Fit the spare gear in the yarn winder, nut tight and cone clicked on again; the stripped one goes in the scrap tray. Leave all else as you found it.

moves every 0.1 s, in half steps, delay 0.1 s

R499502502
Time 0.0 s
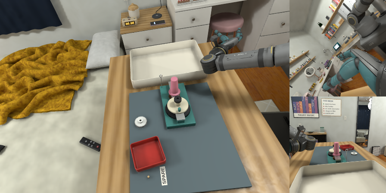C549 R580614433506488599600505494081t513490603i518589604m503590605e618594361

R499496502
R499482502e501476498
R502466501e501458498
R502458501e501448498
R501464503e500454500
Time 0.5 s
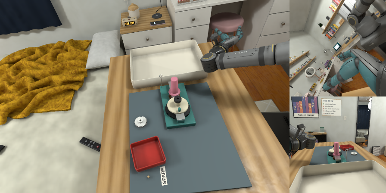C549 R580611432506488599600505494081t513490603i518589604m503590605e618592361

R499478502
hold
hold
hold
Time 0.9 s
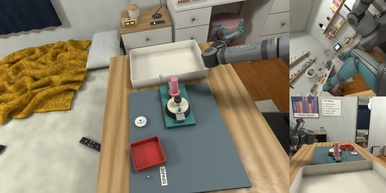C549 R580606433506488599600505494081t513490603i518589604m503590605e618586361

B503502502
B512508508
B525516517
B538524525
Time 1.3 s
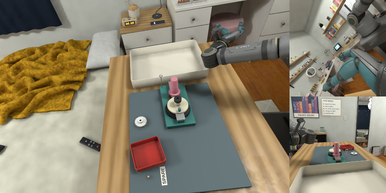C549 R578606431505489599600505495081t513490603i518589604m503590605e617586359

B545530529
B546531530
B542528528
B533521522
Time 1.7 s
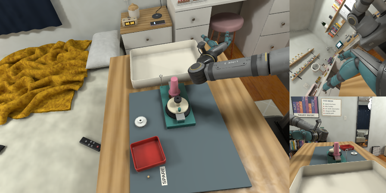C549 R557606411497488599600505503081t513490603i518589604m503590605e602586344

B520513514
hold
hold
hold
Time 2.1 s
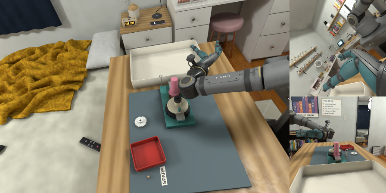C549 R547606400493488599600505508081t513490603i518589604m503590605e595586334

hold
hold
hold
R499500504501498503500
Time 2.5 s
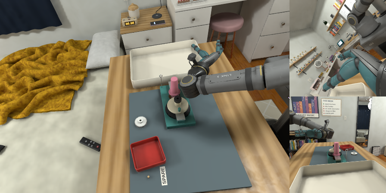C549 R548606400493488599600505508081t513490603i518589604m503590605e595586334

R497500508502496511500
R497496512504494519500
R494494516504492529500e503472502
R494492520506488541500e503466502
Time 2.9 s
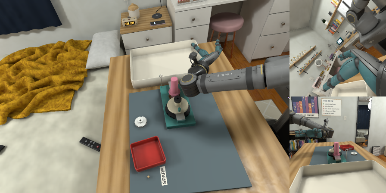C549 R547605401491486599599512510081t513490603i518589604m503590605e595586334

R492492523507486551500e505460503
R491490528507486561500e508458503
R492490530508486570500e509452504
R489492534506488581500e512446508
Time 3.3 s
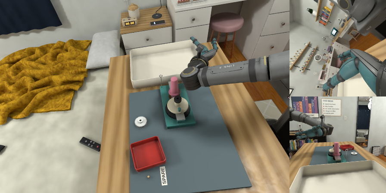C549 R546603405489479597590540519081t513490603i518589604m503590605e596580335

R491496535506488591500e512440511
R491502535502492600500e517438511
R489506534499496608500e520434513
R489512531492502615500e522432517
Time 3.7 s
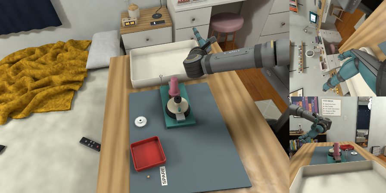C549 R544602411497471596555580526081t513490603i518589604m503590605e598572336

R488518528488506622500e526428522
R485524522480514626500e531428526
R480530515472520631500e533428530
R477534506464526632500e535428533
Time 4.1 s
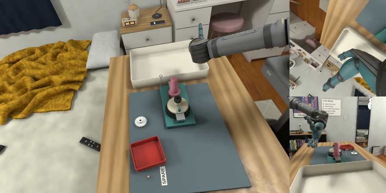C549 R543605415519484597489598518081t513490603i518589604m503590605e601561339

R472536498457532632500e539430536
R468534486449538630500e541432540
R462530477439544626500e541436542
R460526466430546622500e544438546
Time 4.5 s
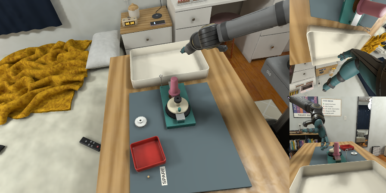C549 R538612414532530590424565506081t513490603i518589604m503590605e607550345

R457518457423548614500e544442549
R457508449416550607500e546446550
R458498445411550599500e545452552
R461488443408548590500e545458552
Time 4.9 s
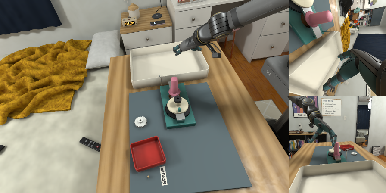C549 R532616407518577561402513513081t513490603i518589604m503590605e614540352

R465480440406546582500e545462552
R470470444405542573500
R475464447408538566500
R481460453412534556500
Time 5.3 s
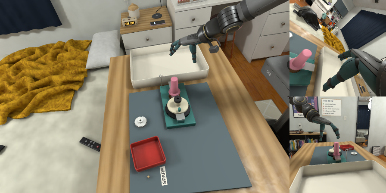C549 R524613394478597505414478547081t513490603i518589604m503590605e621534360

R486460457417530548500e534480542
R490460464423524540500e531484540
R494464469432520533500e528488533
R496468473439516526500e525490531
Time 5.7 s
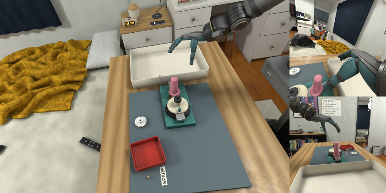C549 R521605385449580467430485570081t513490603i518589604m503590605e626531367

R499472480449512521500e521492526
R498480484461508515500e516492523
R498486492473506511500e512494518
hold
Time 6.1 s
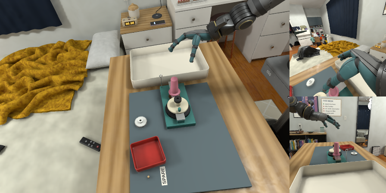C549 R520599381438561451437498577081t513490603i518589604m503590605e629529371

hold
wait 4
R498506503
hold
R496506502
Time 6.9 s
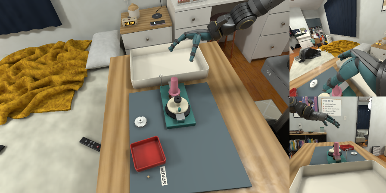C549 R520598380436558449437500578081t513490603i518589604m503590605e629529372

hold
hold
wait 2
Rm500497500
Ri498500500m500480498
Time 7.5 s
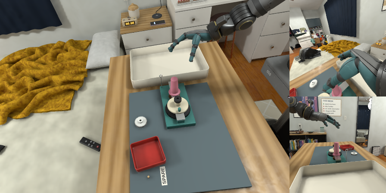C549 R520598380436558449437500578081t513490603i518589604m503590605e629529371

Ri496500500m500457483
Ri495500500m501452463
Rm502468462
Rm502487475
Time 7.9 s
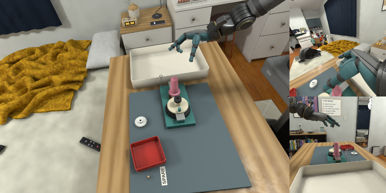C549 R520598380436558449437500578063t513490603i514589604m504542582e629529371

hold
Rm500499495
R499504502t500501501i500498501
R496522499t500507501i500493501
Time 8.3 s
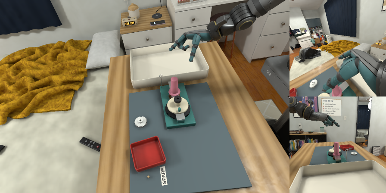C549 R520598380436558449437500578060t513490603i513587604m505536564e629529371

R492544497499502502500t500511501i500488501
R489564495499504502500t500512501i500488500
R489574495499506502500i500490500
R489576495t500507500i500496500
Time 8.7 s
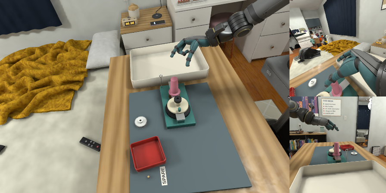C549 R519605380435557450438500579042t513501606i513574605m505537562e624531367

R489576495497504501500t500504498i500497500e446540447
R487574494497504501500t500498500i500497500
R488574492499504502500t500512500i501482498m500500498
R487572494500504500500t500501500i500500499m501500500
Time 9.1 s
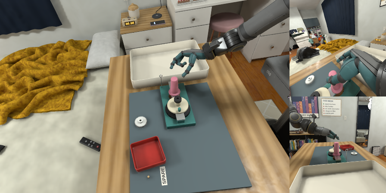C549 R517618378434556451440500580036t513504605i513570606m505537562e614538357

R487568494500504500500t500500499i500504500
R486562493t500499499i500509500m500500501
R487554491t500500499i500504500
R490540493t500501500i500501500
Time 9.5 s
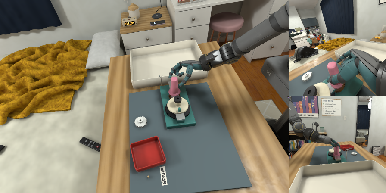C549 R515629377433556452442500581033t513508605i513570605m505536562e606547351

hold
hold
R499504502
hold
hold
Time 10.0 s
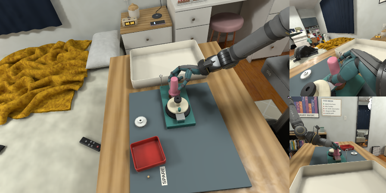C549 R514632376433556452442500581033t513508605i513570605m505536562e603550349

Rt500504500i500495500
Rt500505500
Ri500495500
Rt500504500i500495500
Rt500504500i500495500
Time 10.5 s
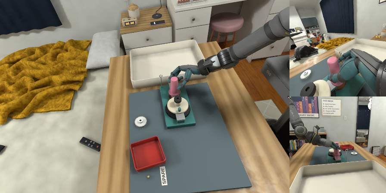C549 R514632376433556452442500581026t513512605i513566605m505536562e603551349

Rt500504500i500495500
Rt500504500i500495500
Rt500504500i500496500
Rt500505500i500496500
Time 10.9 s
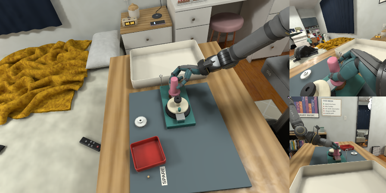C549 R514632376433556452442500581019t513516605i513560605m505536562e603551349

Ri500495500
Rt500504499i500497499
Rt501520494i502481494m500500498
Rt503535485i505468484m500500497
Rt505541479i507462478
R501498503t505540480m500500497
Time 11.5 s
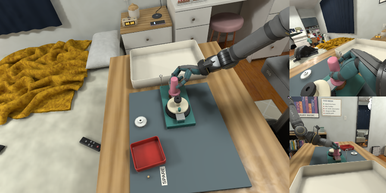C549 R514632376433556452442500581014t513520604i513556605m505537560e603551349

R501484503t505540480i507462478m500500497
R499472502
R501462503m500500497e527470511
R503466502
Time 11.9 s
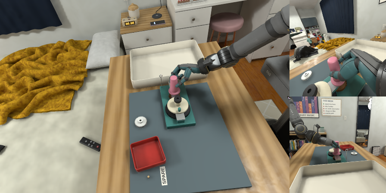C549 R513629376433556452442500582013t513521604i513557605m505537557e604549349

hold
R499494502m500500498
hold
hold
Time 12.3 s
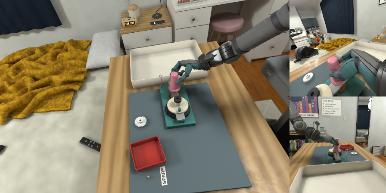C549 R514626376433556452442500581013t513521604i513557605m505537555e607546350

Rm500501499
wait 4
R500502500
hold
hold
hold
R500476500500498500500
R503448495500496500500
R516434472500492500500
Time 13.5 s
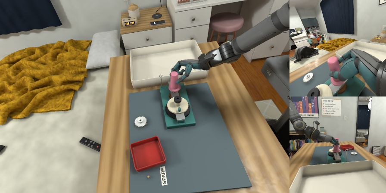C549 R514625376433556452442500581014t513521604i513557605m505538553e607545351

R531440444500490500500
R544474416500488500500e573466496
R550506401500490500500
R554532394500490500500
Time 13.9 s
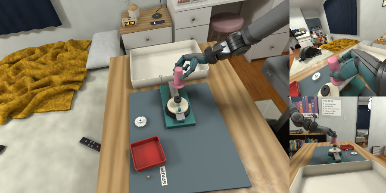C549 R518614368435556449438500578014t513521604i513557605m505538553e618537354

R554540392500490500500
R555542393500488500500
R555542393500488500500e549518446
R555542393500488500500
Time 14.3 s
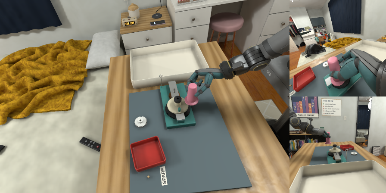C549 R528620350438556445433500574014t513521604i513557605m505538553e625539345

R557542391500490500500
R555542393500490500500
R555542393498490499500
R554546394498488499500e560538454
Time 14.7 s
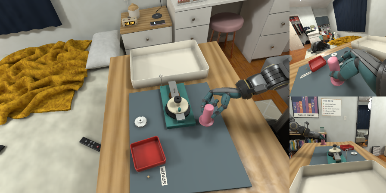C549 R538627331442556441429500570014t513521604i513557605m505538553e634544335

R553550400500488500500e557546454
R541562424500490500500
R526570450500492500500
R511566476
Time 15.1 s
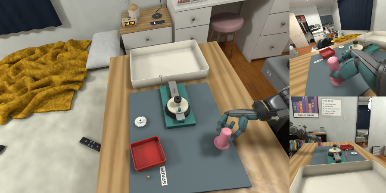C549 R547635313446556437424500565014t513521604i513557605m505538553e643552327

R504552491
R501532498
hold
hold
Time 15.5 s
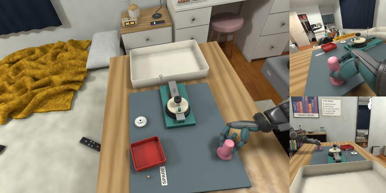C549 R549644310447556436423500564014t513521604i513557605m505538553e641559322

R499504502
hold
hold
Rt502522493i503478492
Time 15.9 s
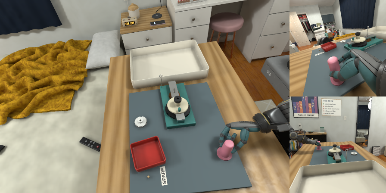C549 R549645310447556436423500564014t513521604i513557605m505538553e641560322

Rt499500500i500499500
Rt500499500i500501500
Rt500499500i500502500
Rt500499500i500502500
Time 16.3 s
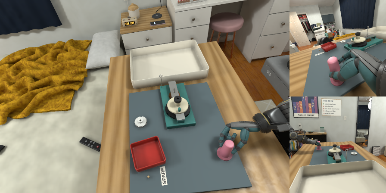C549 R549644310447556436423500564017t513518605i512558605m505538553e641560322

Rt500498500i500502500
Rt500491499i501509500m500499503
Rt500489499i501513500m500500505
Rt500491500i500509500m500500505
Rt500496500i500504500m500500505
